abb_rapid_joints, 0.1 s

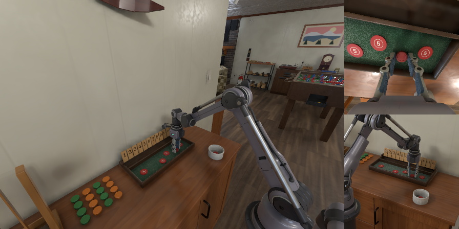R joints 14 44 128 0 90 -22, 527 -127 31, 1 0 -100, 15 -99 0, 30. Camera 62 412 599, 61 -66 -43, -73 -68 0
MoveAbsJ [13.6,43.5,128.3,0.0,89.7,-22.3], vmax, fine, tool0;
g_MoveTo 30.3;

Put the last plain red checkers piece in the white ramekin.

MoveAbsJ [13.6,43.0,127.5,0.0,89.7,-22.3], vmax, fine, tool0;
g_MoveTo 1.4;
